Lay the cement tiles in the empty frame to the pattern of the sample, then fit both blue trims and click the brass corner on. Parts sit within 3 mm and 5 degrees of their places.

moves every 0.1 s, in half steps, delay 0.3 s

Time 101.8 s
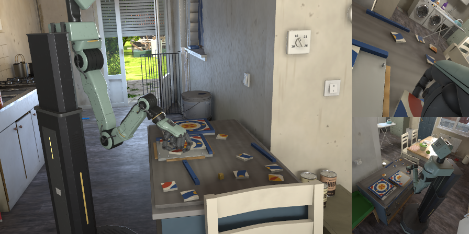C516 R498637588500600499594500467032t520522632i521591633m508554576r486551568e413633633

R549516554502466499500
R533518538501476497500
R520516523501486497500
R510510511
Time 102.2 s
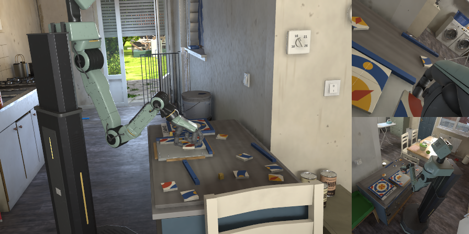C516 R511637603499600500600501498032t520522632i521591633m508554576r486551568e421631633

hold
hold
hold
hold
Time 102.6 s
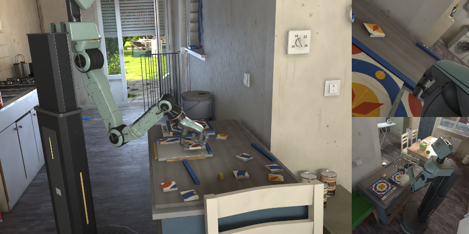C516 R516641609499600500599501511032t520522632i521591633m508554576r486551568e423630633

R498514501499502496500
R498528501500504494500
R498528501
R498520501
R499510503500502500500t502507500r500501499
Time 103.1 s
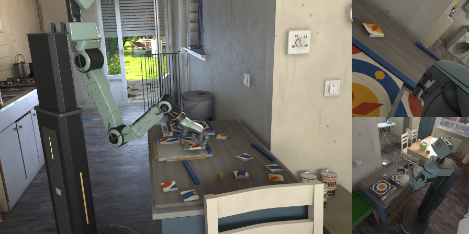C516 R517642609501600500599499510032t520522632i521591633m508554576r486551568e422631634

R500504506t501505499i500495499
R499498504t500502500i500498500r500500501
R499494503t499500500i500500501r500499501
R500492500t500499501i500500501
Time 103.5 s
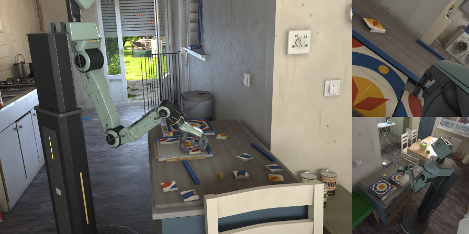C516 R516647610502600500600498508032t521522632i521591633m508554576r486551568e418632636

R499492498499498498500t499499502i500501502
R499490496501496485500i499501503
R496488495503496472500t499499503i499502504m500499503r500499503
R499490496502498474500i499502503m500499507r500499506
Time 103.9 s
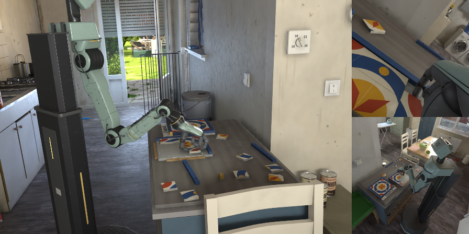C516 R516646610502600500600498508033t520520633i521592634m508554576r486551568e419632636

R508494499501498483500t500498503m500500507r500499507
R524498503501498491500t501498502m500500507r500499506
R533502504t500499501m500500506r500499504
R535502505
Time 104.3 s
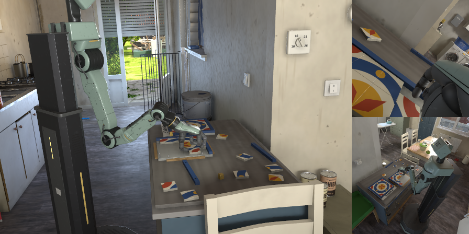C516 R517643609517598502598483510035t519519636i520594638m508553579r486550571e412634637

R531500505
R521498502t501500500
R511500503
hold
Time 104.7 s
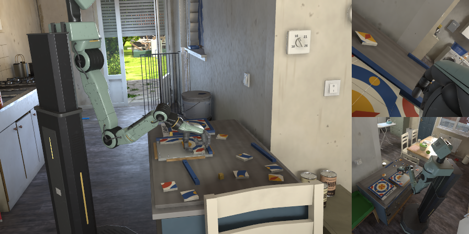C516 R523643610521598503597479511037t519517637i520595638m508553587r486548578e415633636

hold
R498486501t500501500
R494472502
R490460509499498509500r500500501
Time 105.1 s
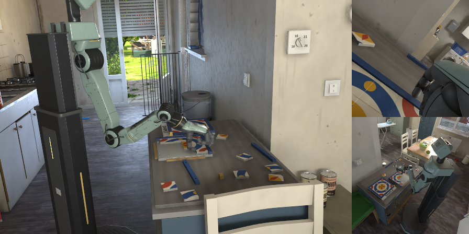C516 R526643610521598502597479511038t520517638i520595638m508553588r486548578e417632636

R485454524499496517500m500500501
R475454548498492520500r500500501
R462458571496486520500m500500502r500500501
R449474590496484520500m500500501
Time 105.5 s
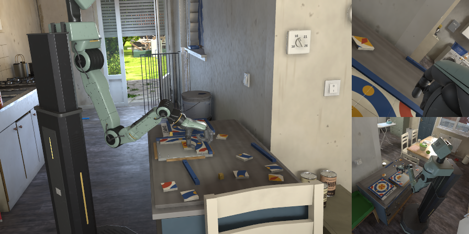C516 R525638611519598502597481512037t520517638i520595638m508553588r486548578e419632635

R442490601497482518500
R439500604497480511500
R437502604500480506500
R435502605501480504500
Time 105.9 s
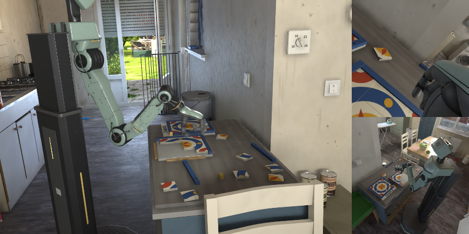C516 R516630626505600500598495520037t520518638i520595638m508553589r486548579e425630637

R436500607503480501500
R436500607503480501500
R435502605503480501500
R435502605503480501500
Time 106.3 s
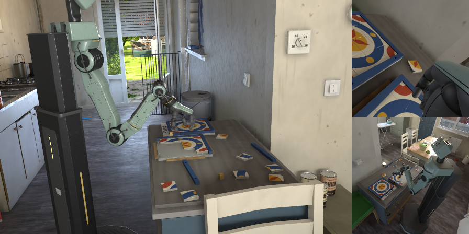C516 R503629648500600499594500534037t520518638i520595638m508553589r486548579e417633645

R437502604503480501500
R436502607501478502500
R437502604501480502500
R438500602503480501500
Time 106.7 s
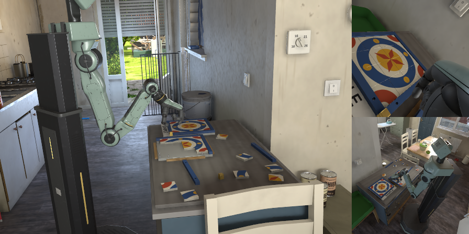C516 R489629671500600499588500547037t520518638i520595638m508553589r486548579e407636650

R438500602503480501500
R438500602503480501500
R439500599503482501500
R443502592503484501500
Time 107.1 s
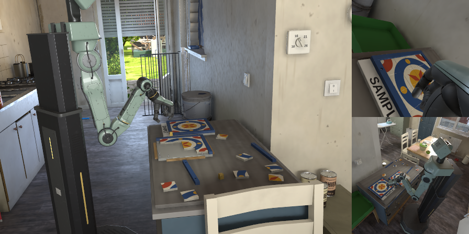C516 R475630694500600499580501560037t520518638i520595638m508553589r486548579e401636653

R449502584503484501500
R463500562503488501500
R477500539503492501500
R489500518
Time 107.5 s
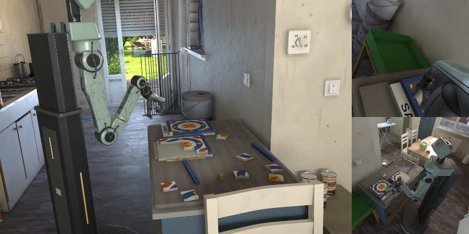C516 R463629715500600499571501570037t520518638i520595638m508553589r486548579e399636656

R496500508
hold
hold
B500500500
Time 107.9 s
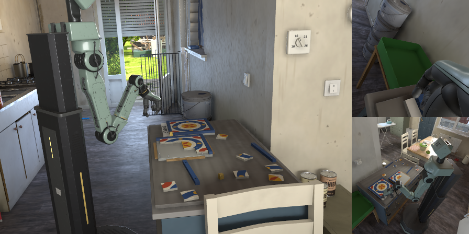C516 R457629724500600499567501574037t520518638i520595638m508553589r486548579e400636659

B496500504
B489500513
B481500521
B474500525
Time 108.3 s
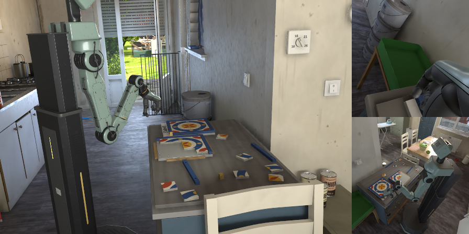C516 R457630725499600500567501575037t520518638i520595638m508553589r486548579e400636659

R497498497 B467500531
B460499539
B456499547
R497498499 B453499552
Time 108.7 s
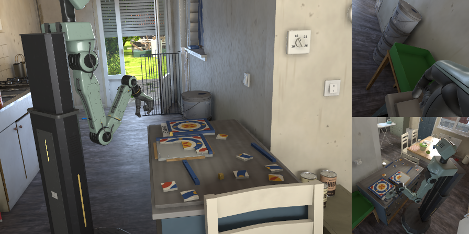C516 R442630725499600500559501581037t520518638i520595638m508553589r486548579e393636655

B451499555
R500500500500498500500 B450499558
B452499558
B455499556
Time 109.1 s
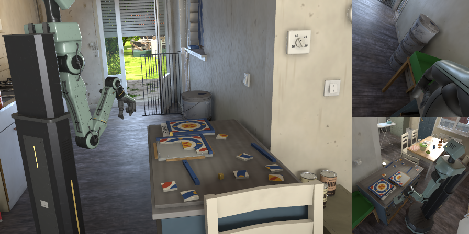C516 R414630718499600500545501589037t520518638i520595638m508553589r486548579e379636642

B458499553
B463499547
B469500539
B477500530
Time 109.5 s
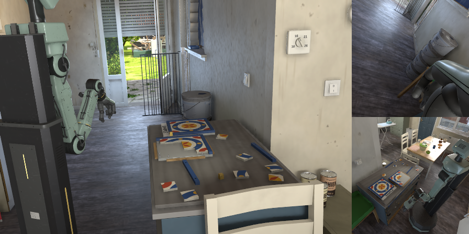C516 R386629706500600499528501596037t520518638i520595638m508553589r486548579e365636625

B485501521
R503502503 B493501512
B497501503
B496501494
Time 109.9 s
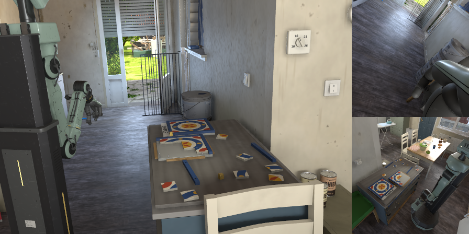C516 R371629696500600500517500599037t520518638i520595638m508553589r486548579e357636612

B493501485
B489501476
R501498497502502499500 B486501468
B483501461
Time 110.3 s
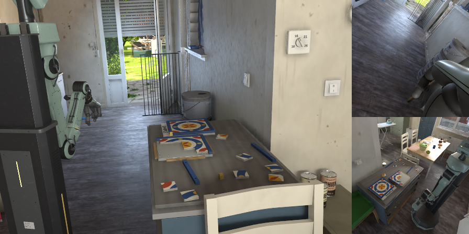C516 R372630695500600499518501598037t520518638i520595638m508553589r486548579e357636609

R502500499500500500500 B480502455
B478502449
B476502446
B474502442
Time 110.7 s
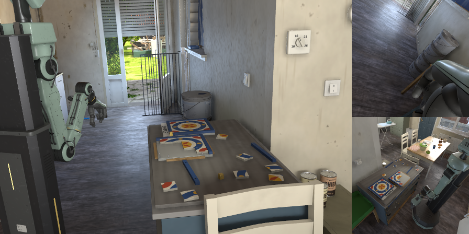C516 R383630685500600500529500596037t520518638i520595638m508553589r486548579e358636603

B472502439
R499500498 B472502437
B471502435
B471502435
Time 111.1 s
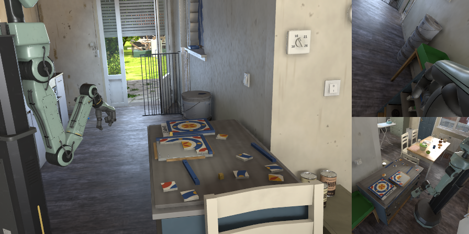C516 R399630667500600500545500589037t520518638i520595638m508553589r486548579e360636591

B472502436
B473502437
B474502440
B475502444
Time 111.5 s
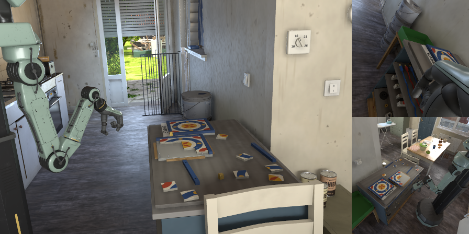C516 R412630643500600500562500578037t520518638i520595638m508553589r486548579e359636576

B477502449
B480502454
B483502460
R501500502 B486502467
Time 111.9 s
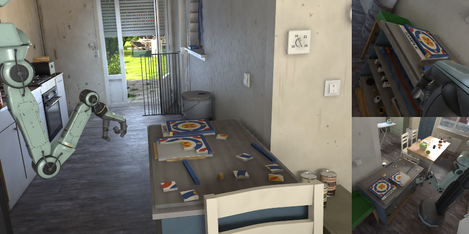C516 R420630619500600500575500566037t520518638i520595638m508553589r486548579e356636563

B488501474
B492501480
R499500503 B495501487
B499501493
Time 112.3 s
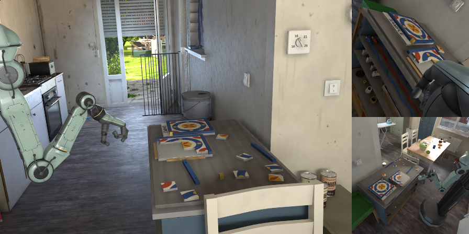C516 R423630604500600500582500557037t520518638i520595638m508553589r486548579e352636555

B505501492
B512501483
B518501469
R504502501 B524500458
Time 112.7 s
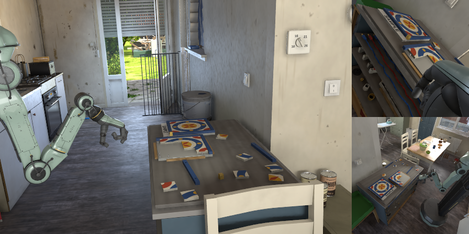C516 R423629601500600500584500554037t520518638i520595638m508553589r486548579e350636552

B530499449
B535499441
R502500499 B539498436
B542497431
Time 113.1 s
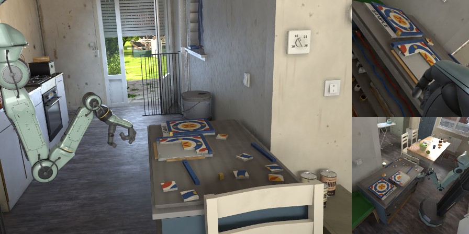C516 R435629597500600500588500548037t520518638i520595638m508553589r486548579e358636555

R501500497 B545497428
B546496428
B546496428
B545496431
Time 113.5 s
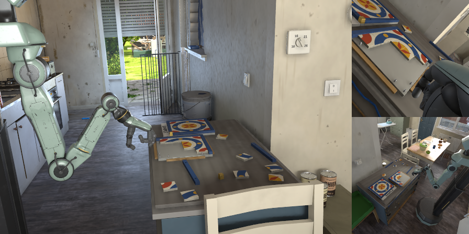C516 R460629585500600500595500532037t520518638i520595638m508553589r486548579e375636557

B543496436
B540496441
B536497448
B532497456
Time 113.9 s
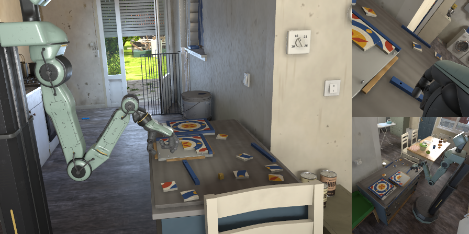C516 R484630566500600500599500512037t520518638i520595638m508553589r486548579e396636555

B526497465
R499500503 B519498475
B512498486
R497498503 B506498494
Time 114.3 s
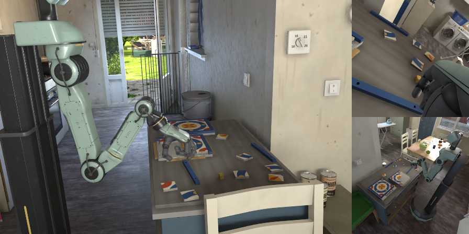C516 R500630548499600500600501497037t520518638i520595638m508553589r486548579e412636551

hold
hold
hold
hold
